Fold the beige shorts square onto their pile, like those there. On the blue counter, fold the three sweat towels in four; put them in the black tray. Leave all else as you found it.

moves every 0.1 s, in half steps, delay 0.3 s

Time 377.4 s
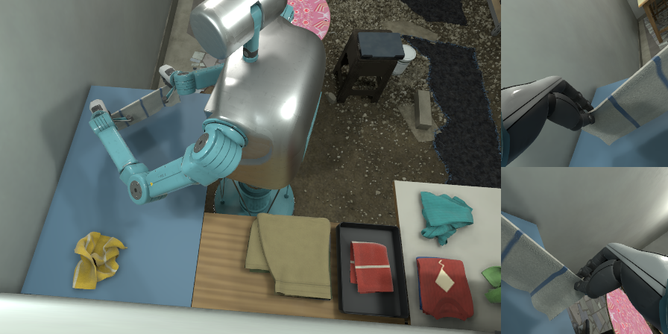C566 R420766468482595527446468578001t515535624i522551626m504550625e503743474 L363766428482595526555531422001t514466625i522449626m502450626e427724340

hold
hold
hold
hold
R500500500
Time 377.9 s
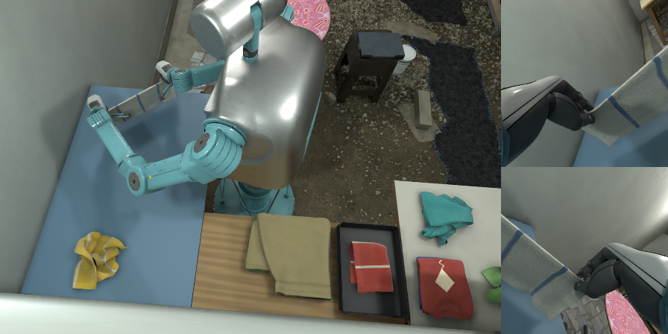C566 R417766471481594529446465577001t515535624i522551626m504550625e502743476 L361766432481594527554534423001t514466625i522449626m502450626e427723343

hold
hold
hold
hold
hold
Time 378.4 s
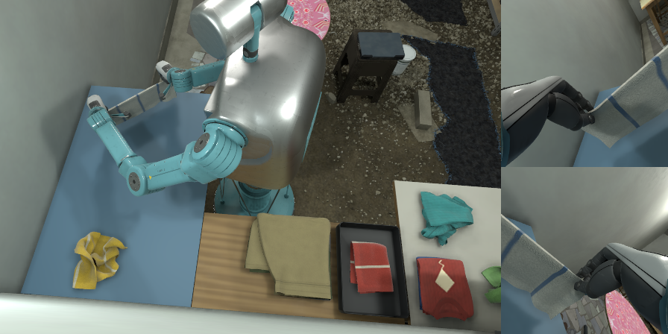C566 R417766471481594529446465577001t515535624i522551626m504550625e502743476 L361766432481594527554534423001t514466625i522449626m502450626e427724343

hold
hold
hold
hold
hold
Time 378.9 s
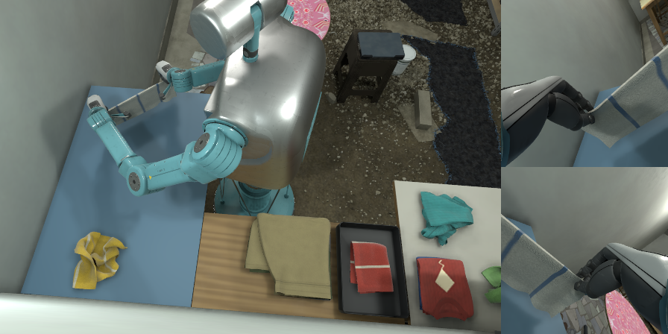C566 R417766471481594529446465577001t515535624i522551626m504550625e502743476 L361766432481594527554533423001t514466625i522449626m502450626e427724343

hold
hold
hold
hold
hold
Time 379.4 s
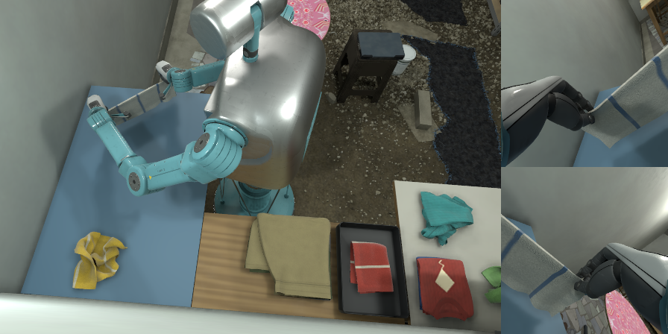C566 R417766471481594529446465577001t515535624i522551626m504550625e502743476 L361766432481594527554533423001t514466625i522449626m502450626e427724343

hold
hold
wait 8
R503508495500500502500 L503506495502500502500
R508516490 L508514490505500503500
R512524481503498503500 L513524483505500503500
